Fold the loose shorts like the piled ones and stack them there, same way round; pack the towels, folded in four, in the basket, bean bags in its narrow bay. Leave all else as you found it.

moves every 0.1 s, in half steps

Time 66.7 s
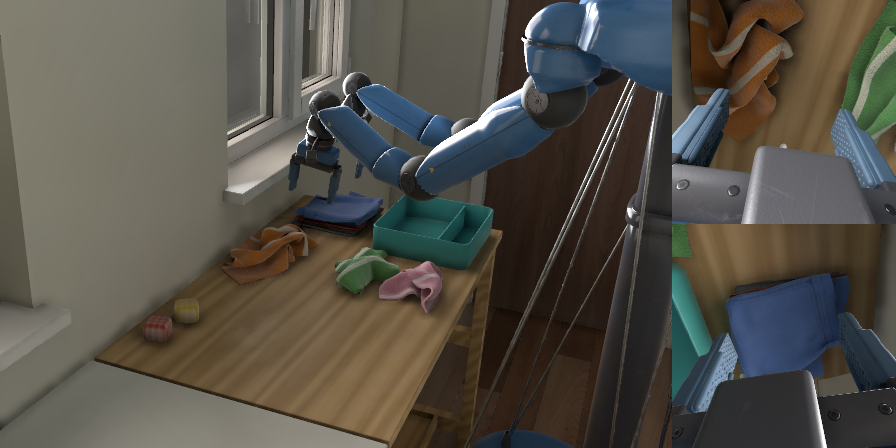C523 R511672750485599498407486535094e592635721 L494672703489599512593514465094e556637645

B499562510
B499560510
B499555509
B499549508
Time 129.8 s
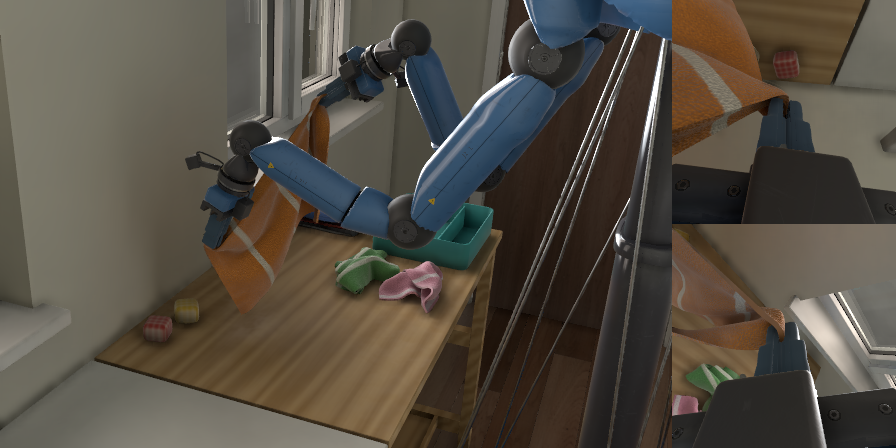C523 R501597644430562537467427559003e585627636 L450658597466593513455496411004e543630568

R530548516489500489500 L481470478498496502500
R528548513489500489500 L481470480500496502500
R526548511489498489500 L484470484501496504500
R523548507491498489500 L488470485501496504500
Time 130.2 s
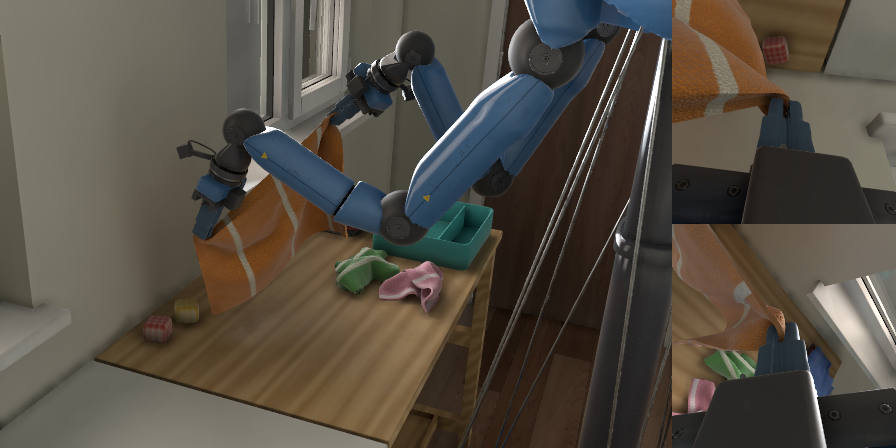C523 R508609647436570530460436565003e591631641 L446651593463592512458495409004e539628568

R521548507491498489500 L490470487500496502500
R521548507493498491500 L491470489500496502500
R521548505493498491500 L491470491498496502500
R519548506493500491500 L491472491498496502500
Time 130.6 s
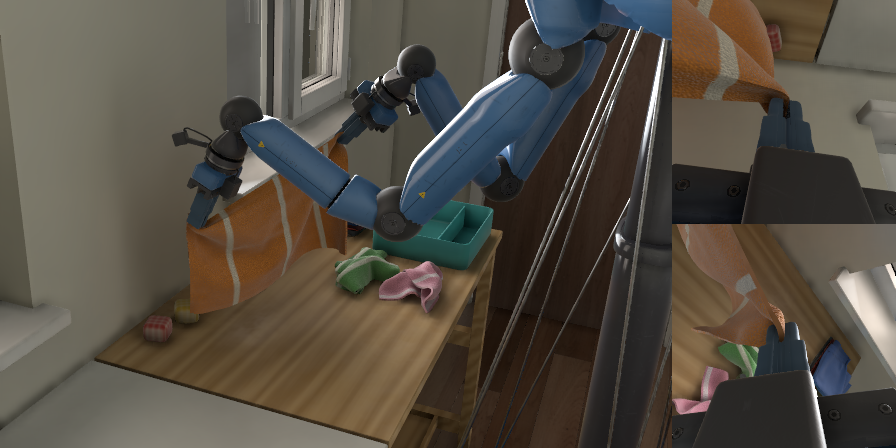C523 R512620649441576526455442568003e597635644 L444644590462592511460494408004e537626567

R517550504493500491500 L493472491500496502500
R514550502493498489500 L495472491501496504500
R514548502493498491500 L495472493
R512546502493500491500 L496476497500498502500
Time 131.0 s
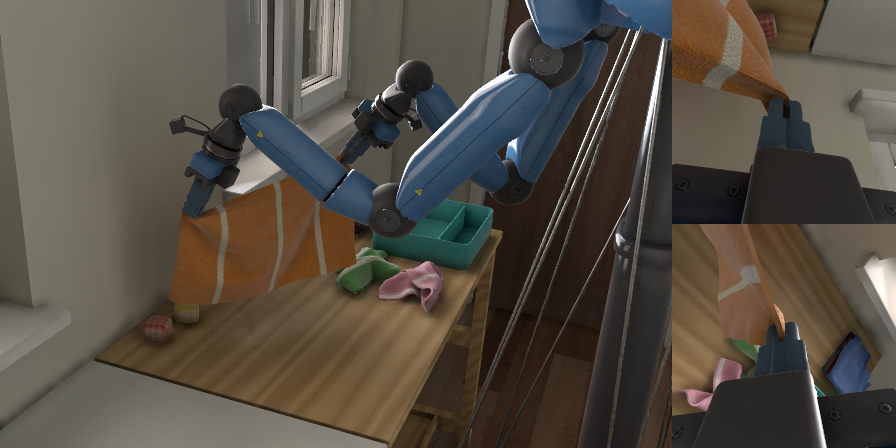C523 R515631650446581521451449571003e603638647 L443638589460591510462494408004e535625567

R508538501493500493500 L498480498
R506528499495500495500 L498484498500498502500
R504514499
R502504500
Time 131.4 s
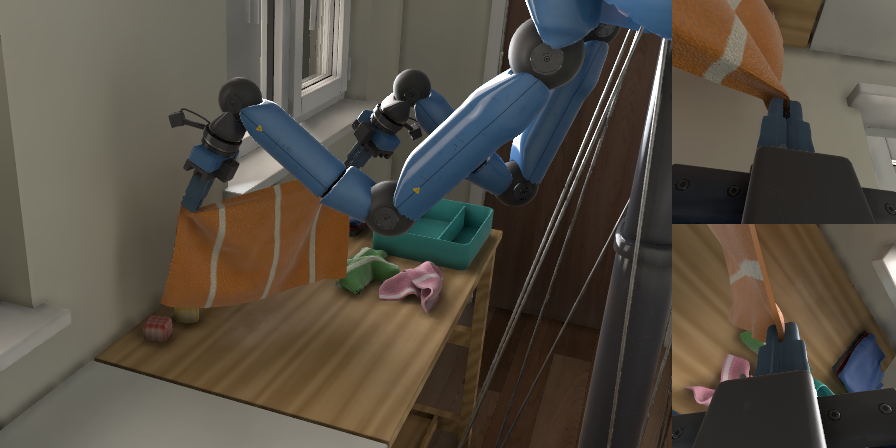C523 R516636650449584519449452572003e606639648 L443636588459591510463493407004e533624567

hold
hold
hold
hold
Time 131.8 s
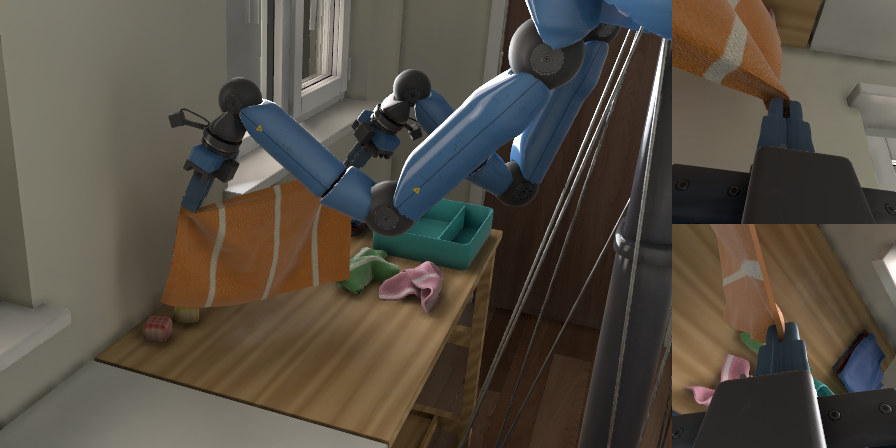C523 R516636650449584519449452572003e606639648 L443636588459591510463493407004e533624567

hold
hold
hold
hold
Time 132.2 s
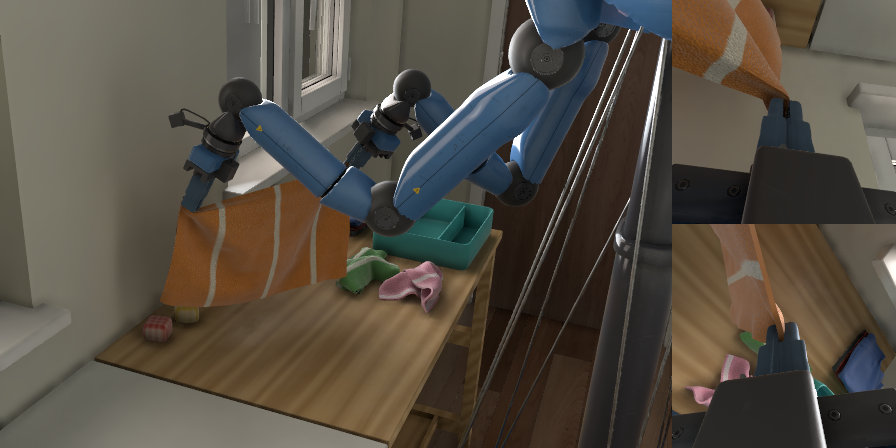C523 R516636650449584519449452572003e606639648 L443636588459591510463493407004e533624567

hold
hold
R502502500 L500502500
R502514500e500516500 L500512500e500514500
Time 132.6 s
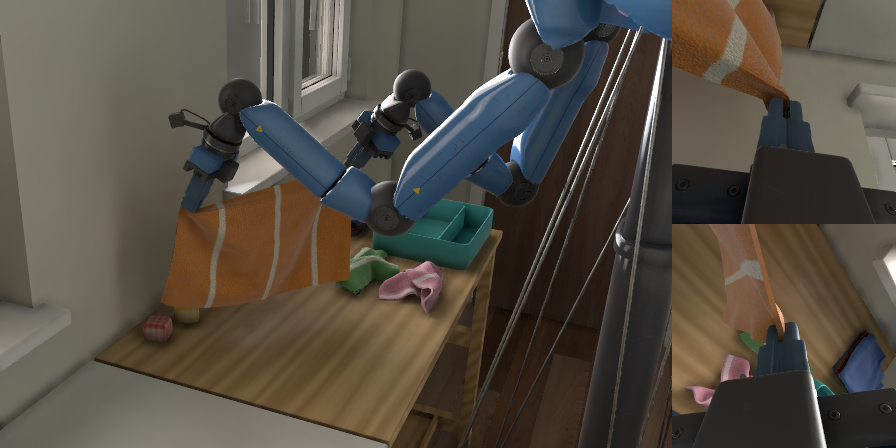C523 R516637650449584519449452572003e606639648 L443636588459591510463493407004e534624567

R500530500e498532500 L502530500e498532500
R500542500e500542500 L500544500e500542500
R500548500e504542501 L498548500e502544500
R500548500e506542501 L500548500e502542500
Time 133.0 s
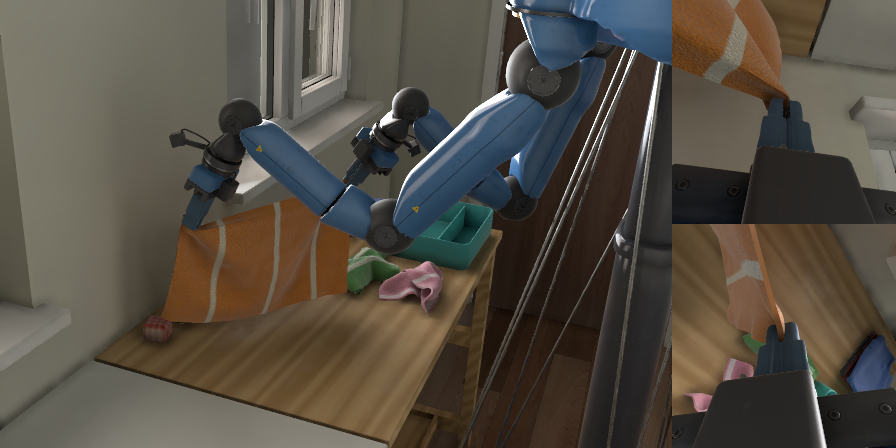C523 R516647650449584519449452572003e607647648 L442646588459591510463493407004e534632567

R502540500e500540500 L502538500e500540500
R502524500e492536499 L502524500e494534501
hold
hold
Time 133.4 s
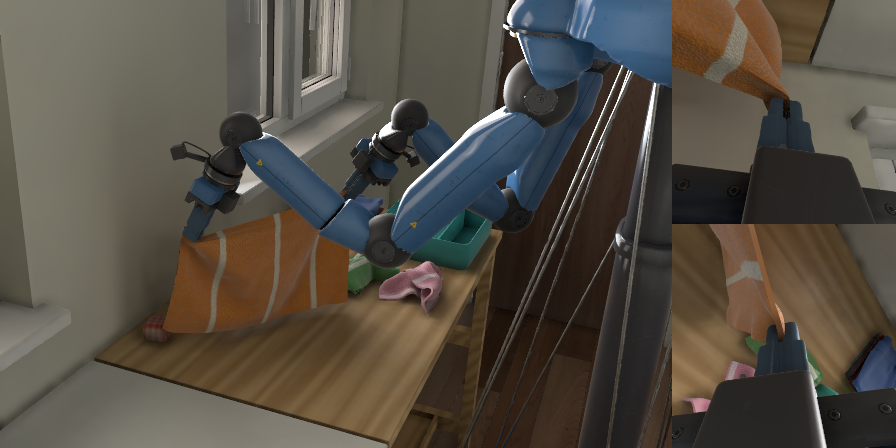C523 R516651650449584519449452572003e606654648 L443651589459591510463493407004e533639568

hold
hold
hold
hold
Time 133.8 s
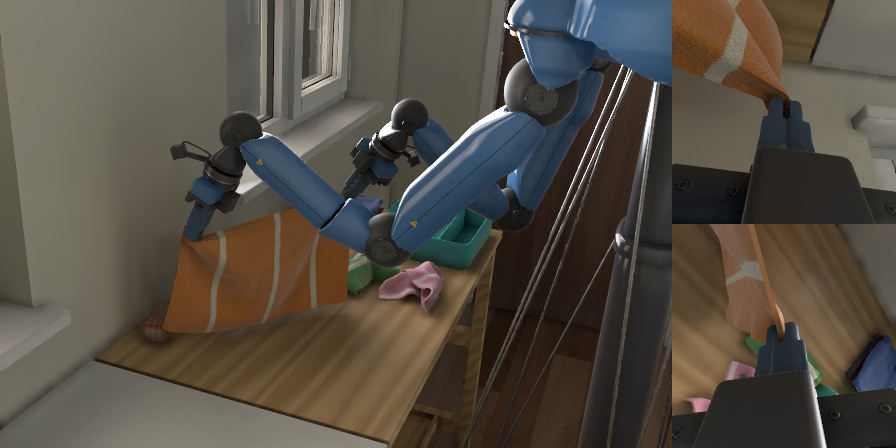C523 R516651650449584519449452572003e606654648 L443651589459591510463493407004e533639567

hold
hold
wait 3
R508502497496498499500 L505502495
R513506492492498497500 L511508491498498498500
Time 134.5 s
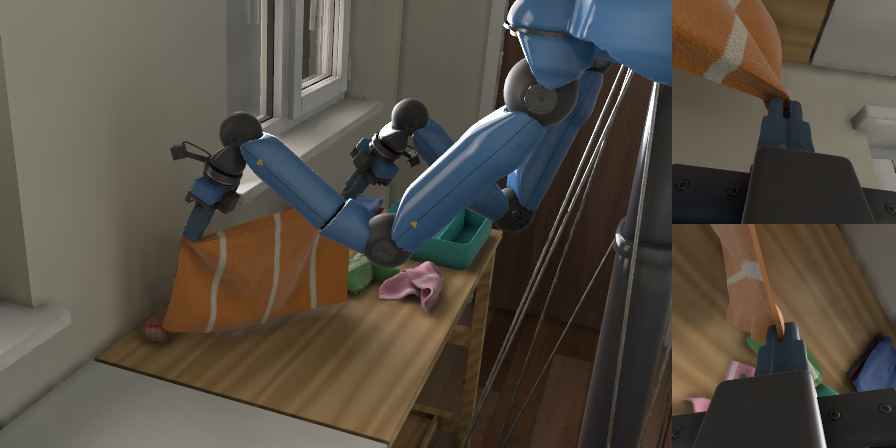C523 R516651649449584518449453572003e607654648 L443651588459591510463493407004e534639567

R520512485489498495500 L520514485496498497500
R526518481487496496500 L526518481496496497500
R529522478487496496500 L527522476496496497500
R529524478487496494500 L527524476496496497500
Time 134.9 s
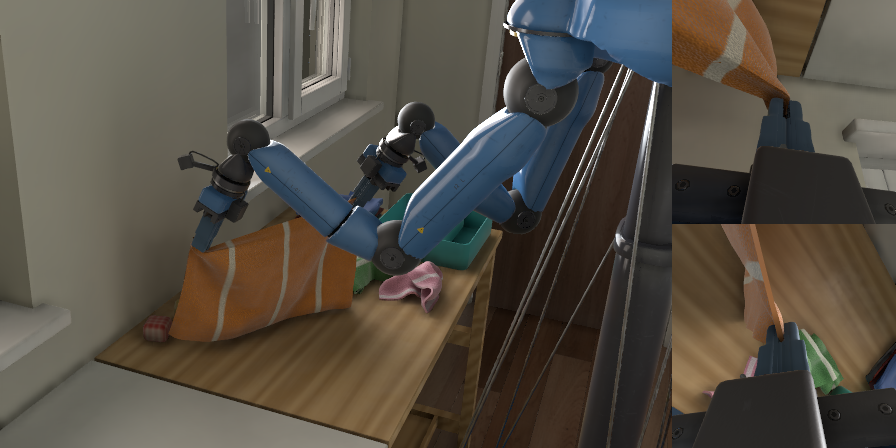C523 R522655646451587510446461575003e611655649 L448655584461592507464492407004e538642566

R529526478489498493500 L529526476498494496500
R529528476491498493500 L529530474497494494500
R531532474495498491500 L529534472499496492500
R533536472497500490500 L531536472499496492500
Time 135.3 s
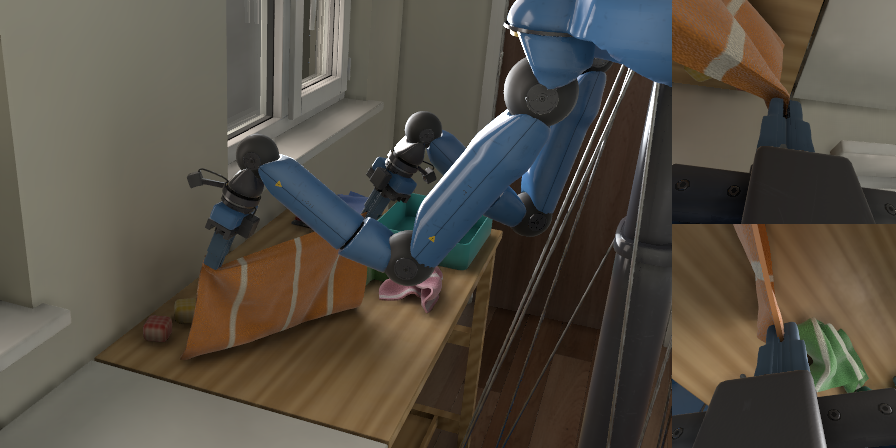C523 R528662640456590504443469576003e617656649 L455662579465594504467492406004e543646563

R534540469497500490500 L533538472499494492500
R535540471499500490500 L532542470499494492500
R533542472499500490500 L532542470501494492500
R532542470499500490500 L530540470501494492500
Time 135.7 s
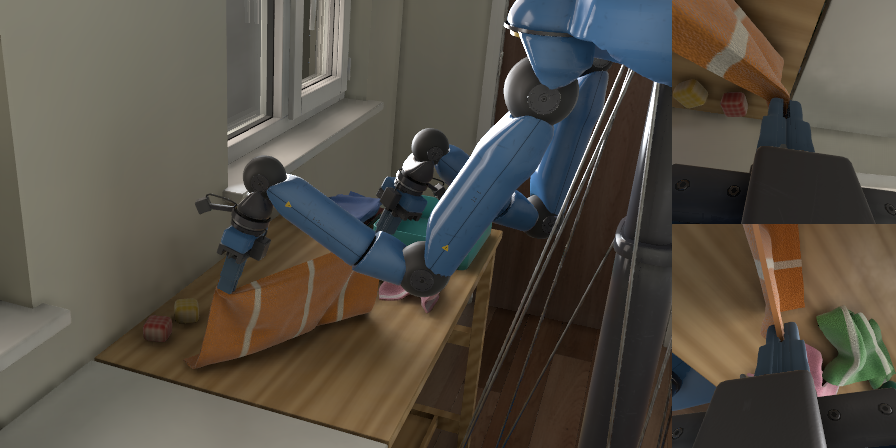C523 R534670635462592503441473576003e623657649 L461670573470595503469493405004e550650561

R530538470499500492500 L530538468499496494500
R528536470497498492500 L528538470499498494500
R531536472497498492500 L529536472499498494500
R529532472499500494500 L529534472
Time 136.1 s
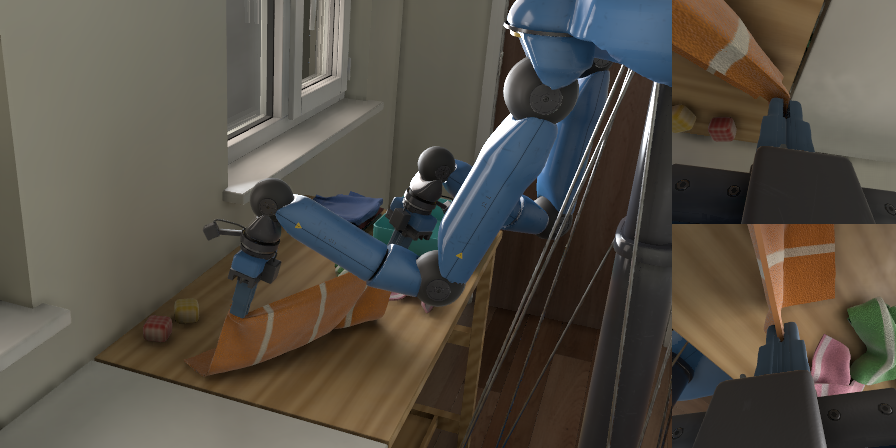C523 R542679627468595502439478576003e629658650 L468679566476597502471495404004e556653558

R529532472499500494500 L527532472499500496500
R529532472499500494500 L526530470499500494500
R527530472497500494500 L527530472
R527530472497500494500 L525530473499498496500
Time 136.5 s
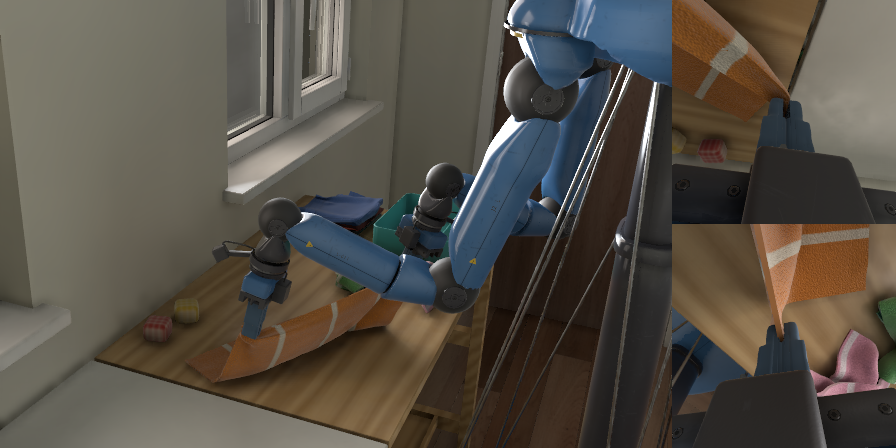C523 R548686621472596502439480576003e632658651 L474686560479598502471496404004e563655556

R527530472499500494500 L525530471499498494500
R525526473499500494500 L525528473
R519522477 L519522477499500496500
R514514484498500496500 L512514484
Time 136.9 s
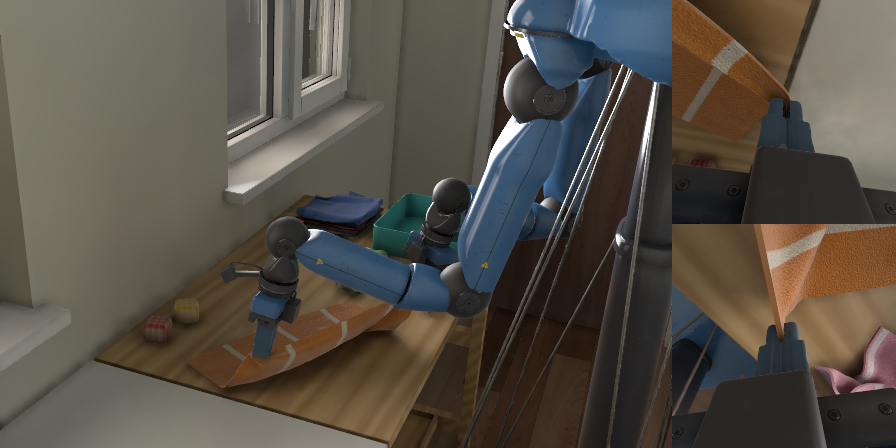C523 R553692615475597502438482577003e634658652 L479692554482598502471496404004e567656555

R507508493 L507508491
hold
hold
hold
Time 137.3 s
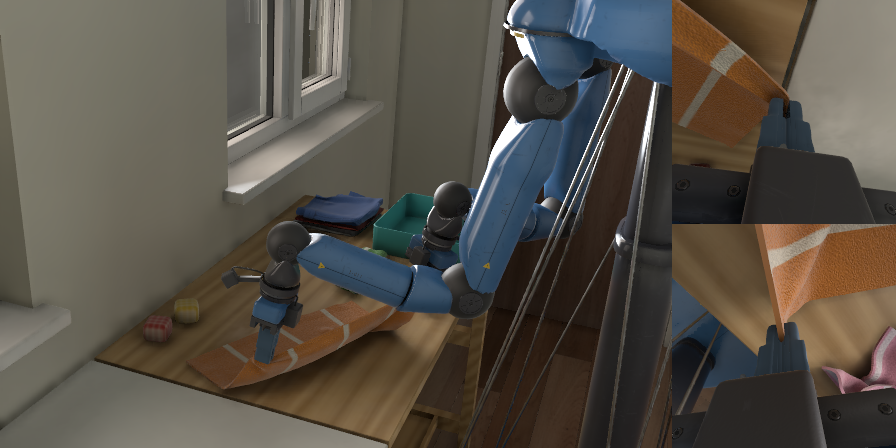C523 R554693614476597501438484577003e634658652 L480694553483598502471496404004e568656554

R497494504500498498500 L495494505
R493490509499498494500 L491490509500498498500
R486488516499500490500 L484490516502496498500
R481490525500500488500 L476490521502494498500
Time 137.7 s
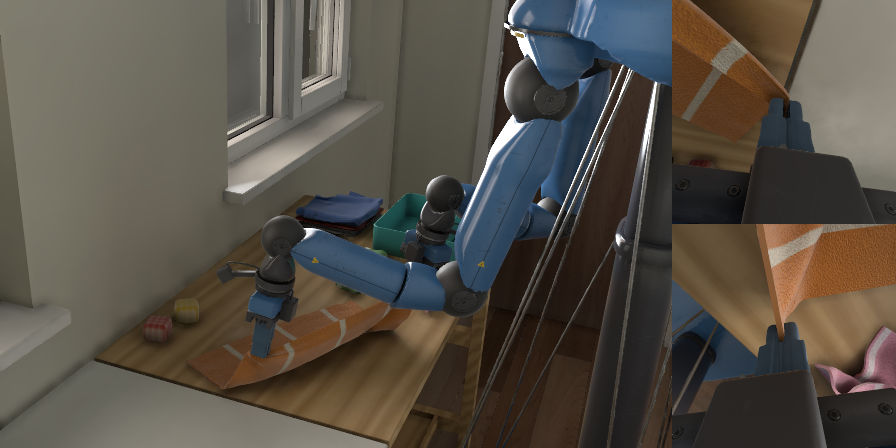C523 R551691617481598501437487576003e632658651 L478692555484599502472497404004e565655555

R477492527500500488500 L473492522501494496500
R475494527498500488500 L473494524501496496500
R474498530498500486500 L471496526502496498500
R474500530498500486500 L469500528500496498500
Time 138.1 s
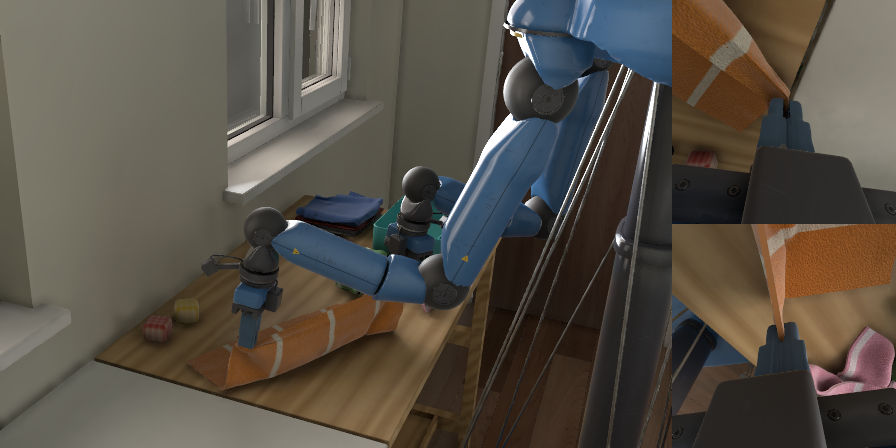C523 R547691623489599500436493576003e624657649 L472691560486599502475499403004e557653556

R470506532498500486500 L468508530500500498500
R466514537497500488500 L464512533502502498500
R465518539497500488500 L460516535502504498500
R464520537498500488500 L460520535502506498500
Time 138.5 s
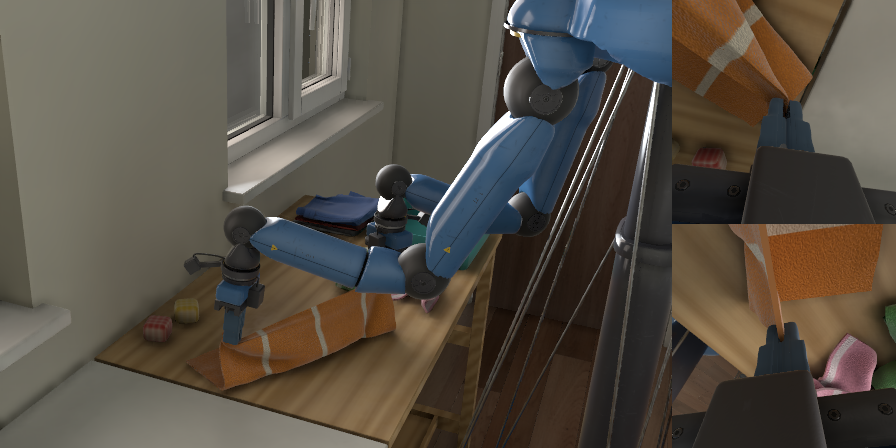C523 R538694631500600498436502576003e615656648 L463694568489599503473500404004e549649559

R468522532498500488500 L466522533502506498500
R472524530498500486500 L469522528502504500500
R473528528500500482500 L473526528502504502500
R475530527501500480500 L475530527502504502500
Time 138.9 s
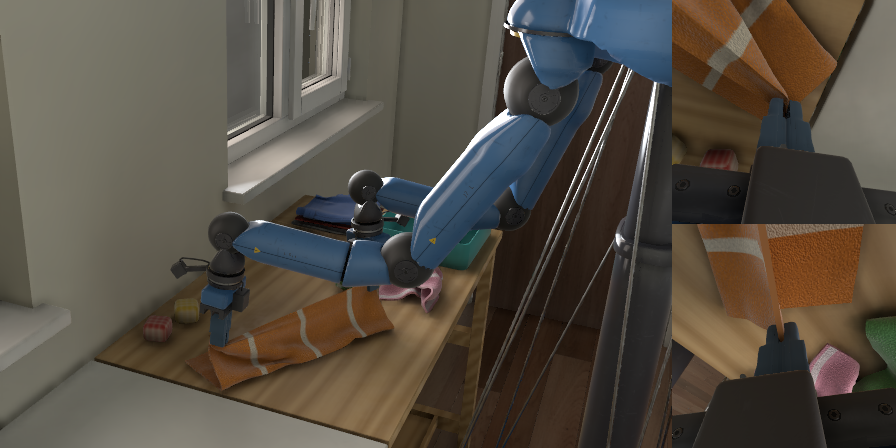C523 R532699637510599497436509576003e604653649 L457699574490599504469501405004e542646561

R477530525502500482500 L475530525502504500500
R479530523500500484500 L477530523502502500500
R480528521498500486500 L480528521502502502500
R484524518499500490500 L484524518
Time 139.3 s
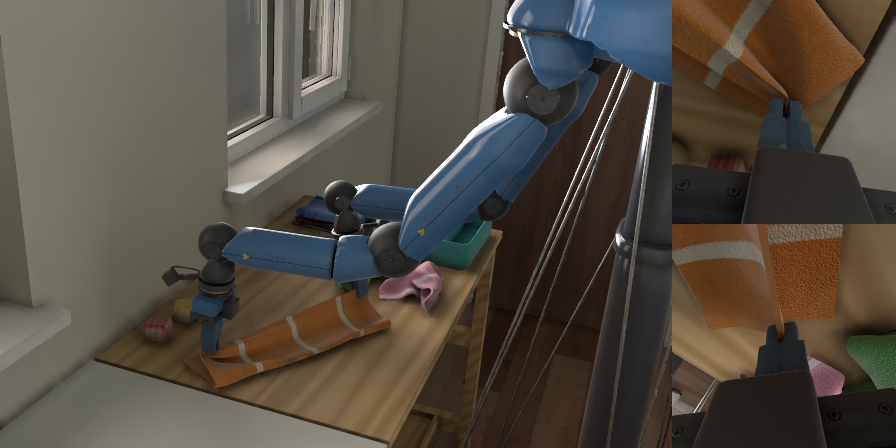C523 R527707643524597497438518576003e593648649 L452707580490599506467502406004e537642563

R486520518497500494500 L486520516502502502500
R488518516497500494500 L488518516504500503500
R490516513497500494500 L488516514504500503500
R490514513497500494500 L489514511
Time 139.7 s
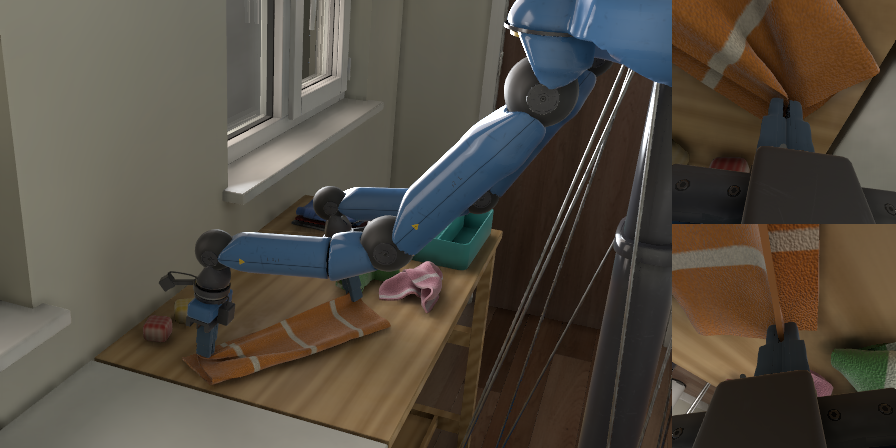C523 R524711646529596495439522576003e587645651 L449711583489599508466503406004e533639565

R493512509498500496500 L491510507502500502500
R497506504498500496500 L495508505
R500504502 L498504502500500502500
R500500502
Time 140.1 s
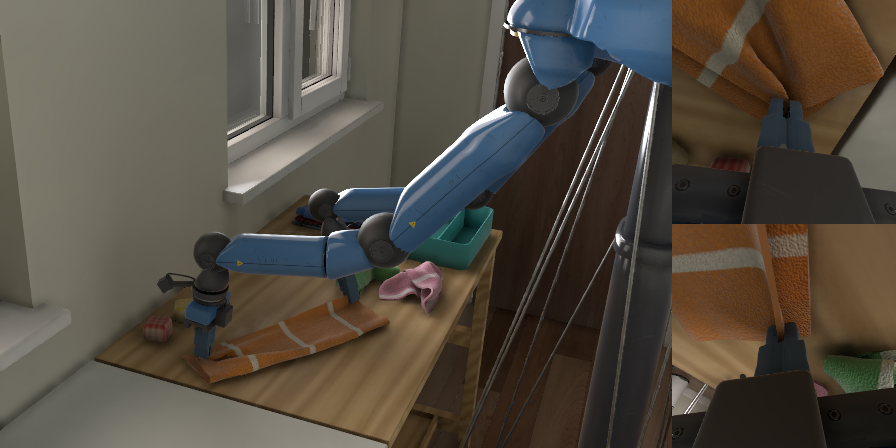C523 R523713647531595494439524576003e584643652 L448712584488599508466503406004e532638565

hold
L500502500
hold
R500500498 L495498505503500506500
L487494510503502512500
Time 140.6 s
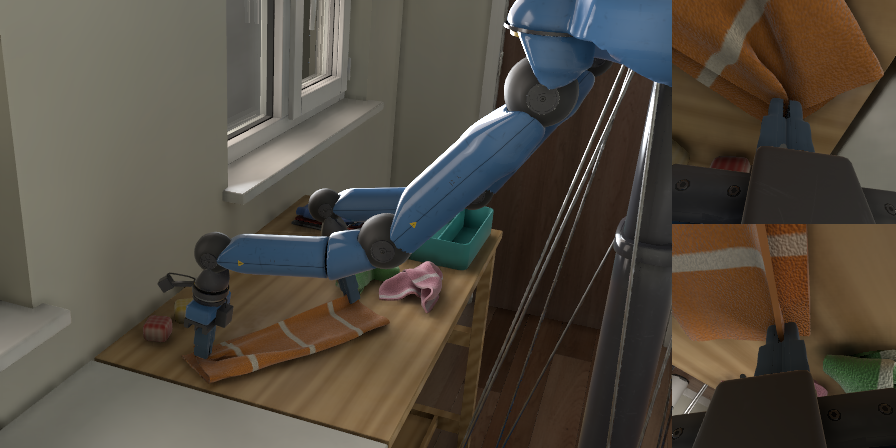C523 R523713647530595494439524576003e584643652 L447712585486599509466503406004e533639565

R500498498 L485498512503502512500
R500498498 L486502514503500510500
L491504509
R500500500500500500513 L494502503502500502512
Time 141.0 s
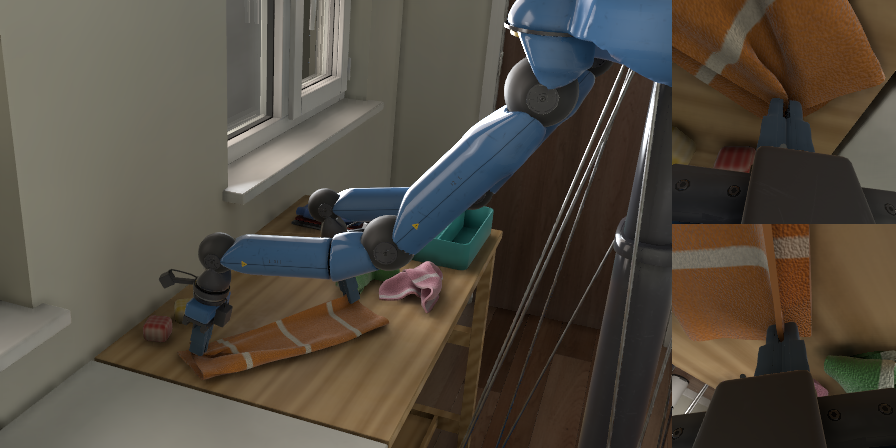C523 R523712647530595494439524576003e584643652 L445712587480597511465503406004e534639566

hold
R500498502500500500531 L498500500500500500530
R499494504 L498496500
R497490504500500500523 L499492504500502500525
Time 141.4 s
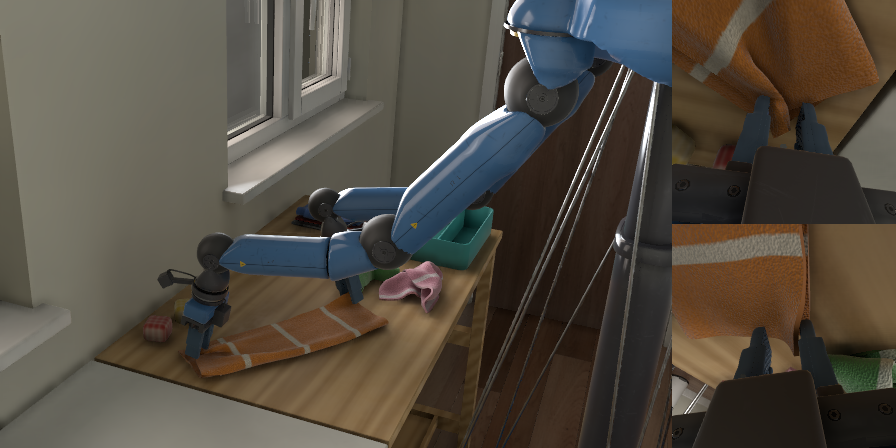C523 R523712647530595494439524576034e584643652 L444712587480597511465503406034e533639566

R493486507 L499486504
R491482511500500502504 L497480504500502500504
R490474513501500510500 L497472506
R492464513505500520500 L495464507500502502500
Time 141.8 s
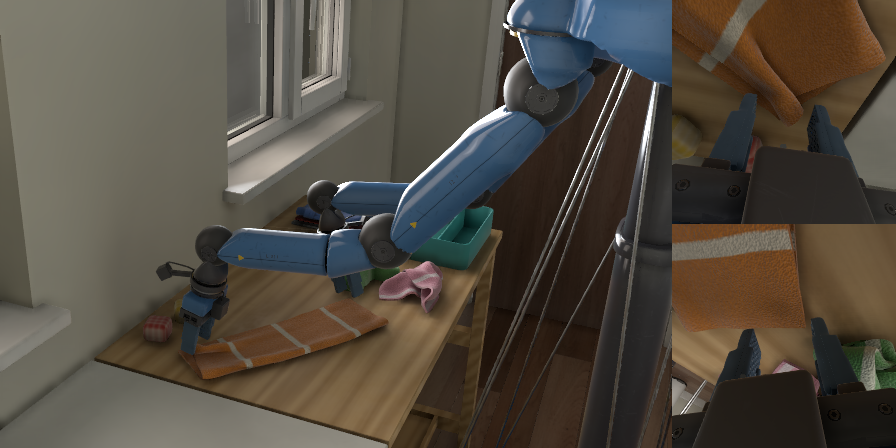C523 R521708649527596495438522576048e585643652 L443708588480597511464503407048e533639566

R493454511505500526500 L497454504
R497448506505500524500 L499446504498502500500
R499448504505500520500 L500448502
R500456502502500516500 L500456500498502500500
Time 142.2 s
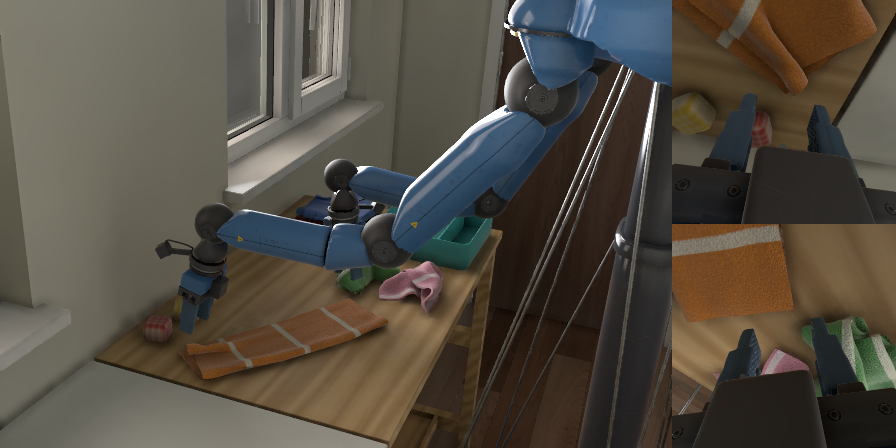C523 R520698651511599498436509576048e593648652 L443698589479597511463502407048e533639567

R500476500501500510500 L500476500
hold
R500500500
hold
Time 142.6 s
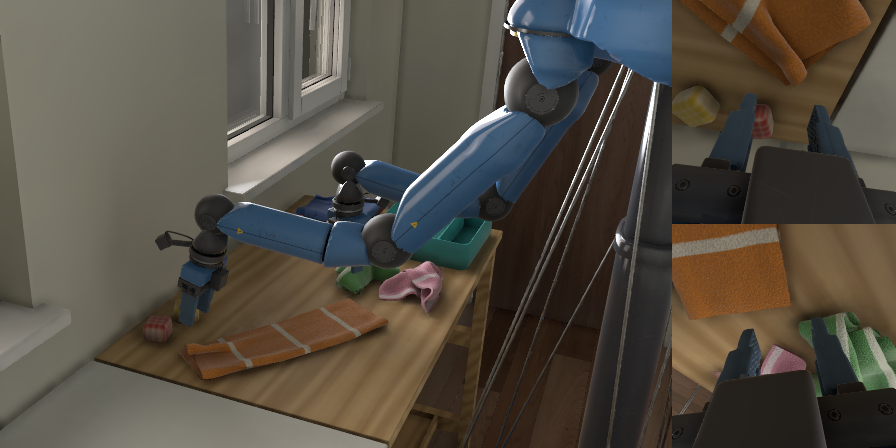C523 R520694651505600499436504576048e595649652 L443694589479597510462502408048e533639567

R500498500500502500500 L500498500
R498496496500508500500 L502496498500502500500
R495494491500514500500 L504496498498504498497
R492492485500522500500 L505496495498506498500
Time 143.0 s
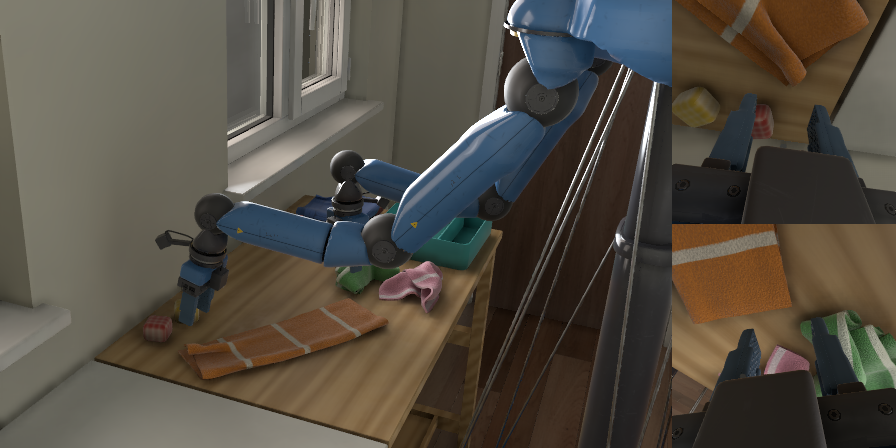C523 R519693651505600498439504579048e595649652 L443693589479597510461501408048e533639567

R488490481502528500503 L505494495498510498500
R485488480502530500500 L507492493498510498500
R487486479500530502500 L507492493498510498496
R489488479500532502500 L509494495498510498500
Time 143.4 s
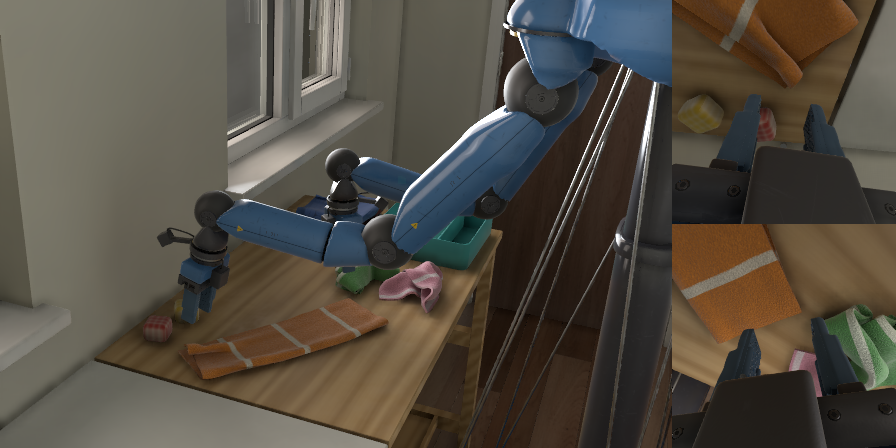C523 R516691646504600498459503591050e592648650 L444692588482598510454500411041e534639566

R487488479502532500500 L507492495496510501500
R488488481502530500500 L507492495496510499500
R488488481500530500503 L507494495498510498497
R488488481500530500500 L507492493498510498500
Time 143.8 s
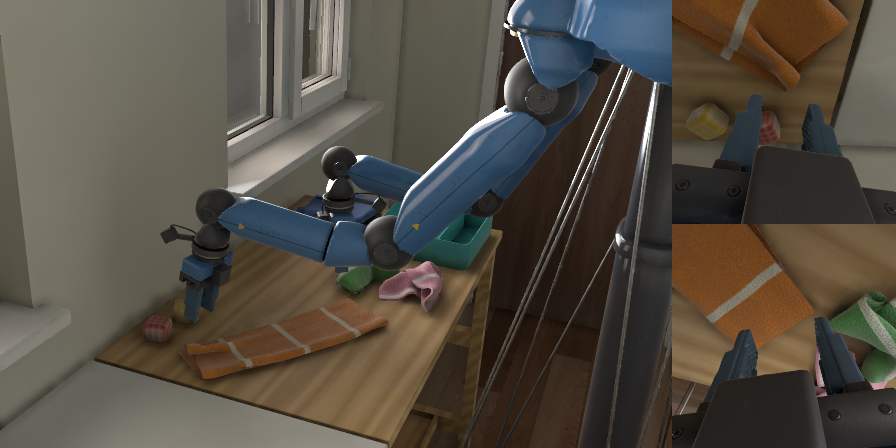C523 R513688642504600498482502598054e589646649 L446690587483598509447498415038e534640566

R485488480500530502500 L509492493498508498500
R487488479500532502500 L507494495496508499500
R489488479502532500500 L507494495496510499496
R488488481502530500500 L507492495498510498500
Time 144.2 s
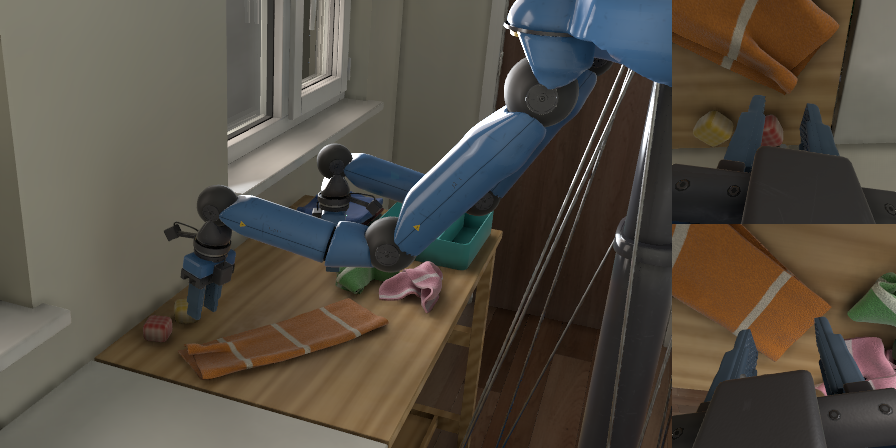C523 R511686637503600498507501600054e586644647 L448689585485599508441497419034e535640566

R486488482500530502503 L507492493498510498500
R487488479500530502500 L507494493498510498500
R487488479500530500500 L507494495496510499496
R488486481500532500500 L507492495496510499500
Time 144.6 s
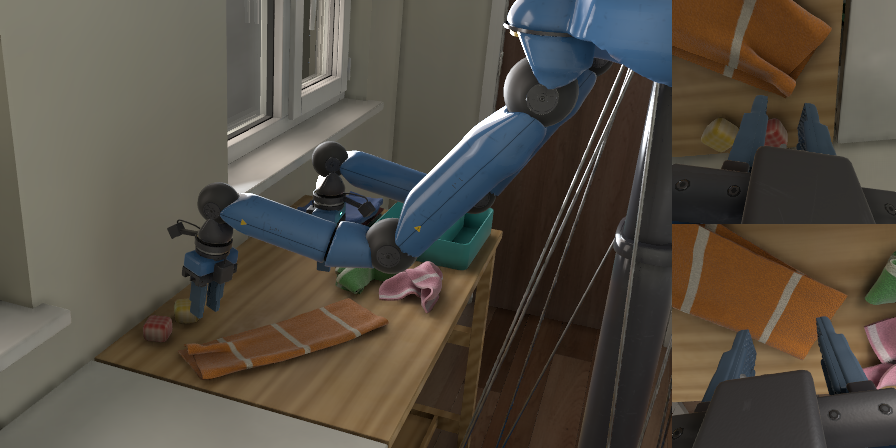C523 R507683633502600498530501596057e583642645 L449688584486599507435496424030e535641565

R488488481502532500500 L507492495498510498500
R488488481502530500500 L507492495498510498500
R487486479500530502503 L507492495498510498496
R487488479500532502500 L507492493498510498500
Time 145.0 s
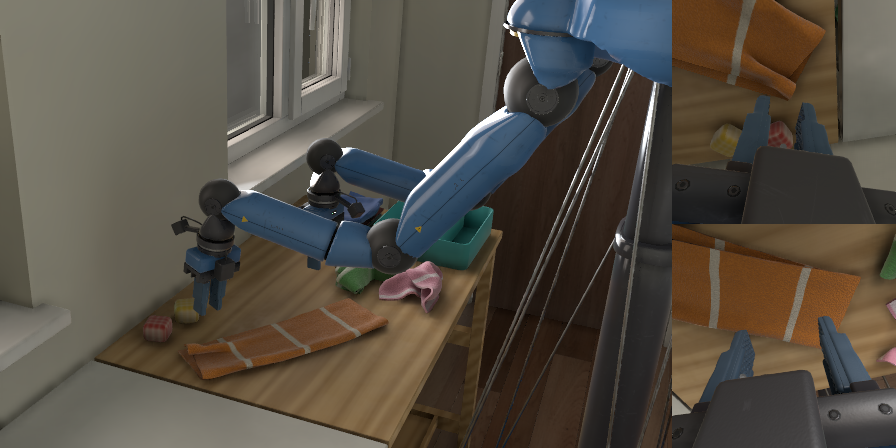C523 R505681629501600499552500586060e580640643 L451686583488599506429495429026e535641565

R488488481500532500500 L507492493496510501500
R488488481502530500500 L507492495496510501500
R488488481502530502500 L507494495498510498497
R487488479500530502500 L507492493498510498500
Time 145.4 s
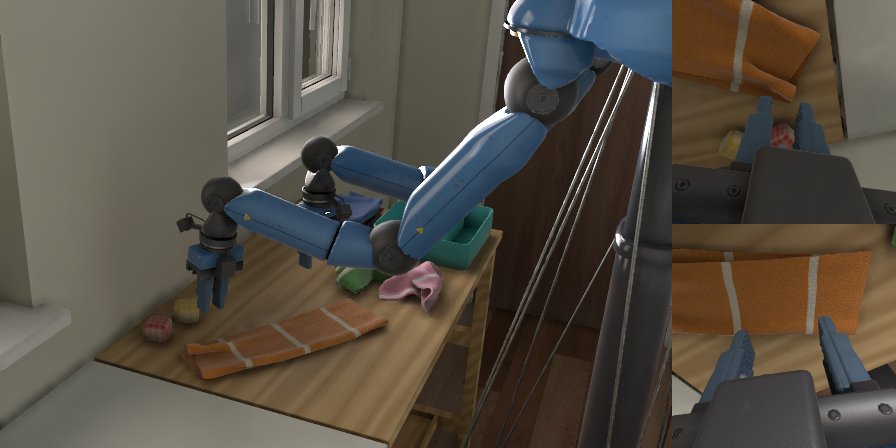C523 R502678624501600500571499571060e577637640 L452684581489599504424494435023e536641565

R487488479500530500503 L507492493498508498500
R490490485500524500500 L507494495498506498500
R493492491500516502500 L506496497498506498500
R497498494500508500500
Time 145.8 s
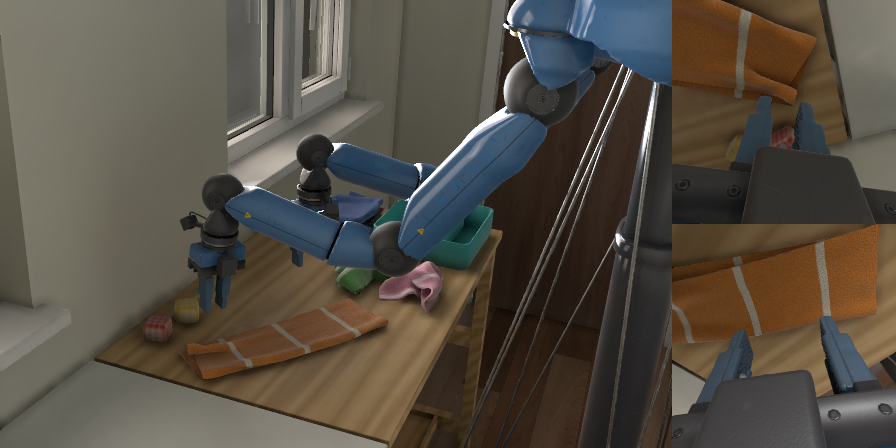C523 R499676621500600500582500557063e575635639 L454683580490599503421494440023e536642565

L500498500
hold
hold
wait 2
R502502500 L500504500
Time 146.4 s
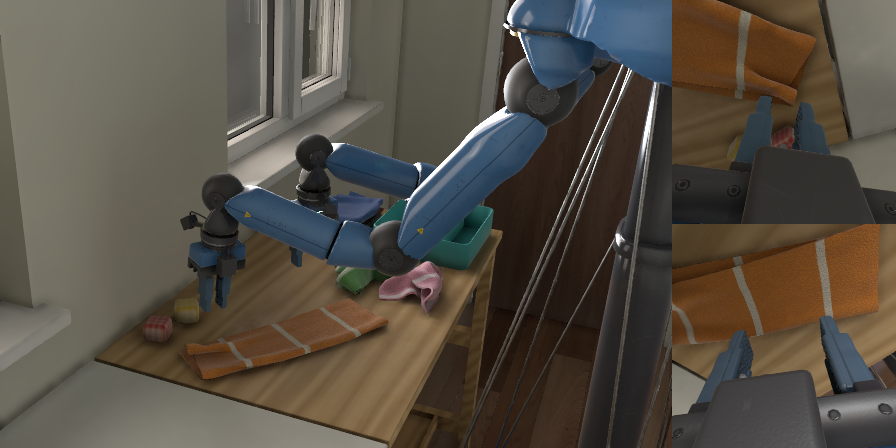C523 R499676621501600500583500556063e575635638 L454683580490599503420494440023e536642565

R502512500e502516500 L500514500e500516500
R500528500e500532500 L500528500e500532500
R500542500e500542500 L500542500e500542500
R498550500e502544500 L500550500e502544500
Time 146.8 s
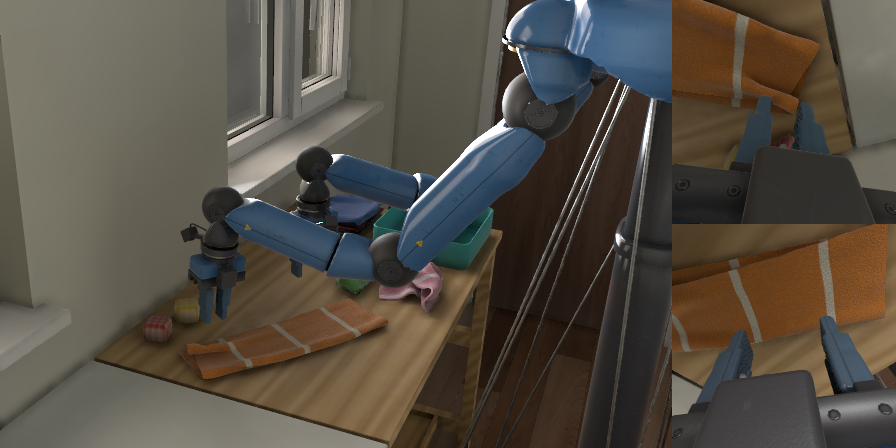C523 R499682621501600500583500556063e575640638 L454689580490599503420494440023e536647565

R500552500e502544500 L500552500e502544500
R500544500e502542500 L500544500e502542500
R500540500e502542500 L502540500e500540500
R502538500e502542500 L502536500e500540500
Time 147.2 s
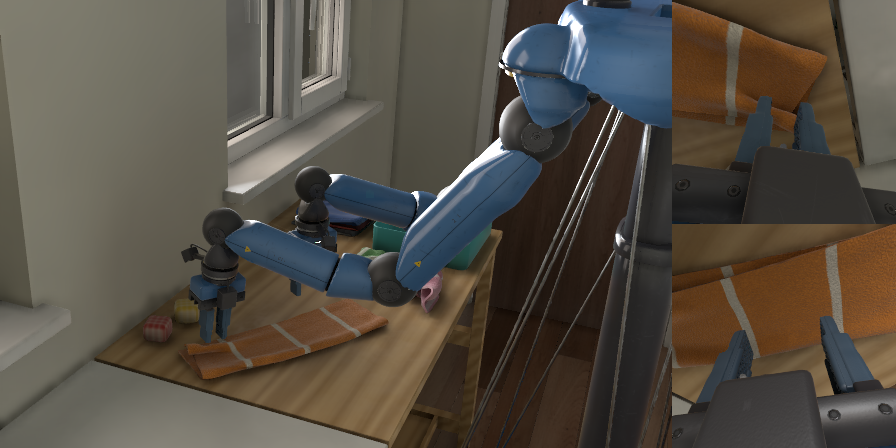C523 R499693621501600500583500556063e575650639 L453700580490599503420494440023e537657564

R502540500e502542500 L502540500e500540500
R500538500e500540500 L500540500e500540500
R500536500e500540500 L500538500e500540500
R500528500e498540500 L500528500e498540500
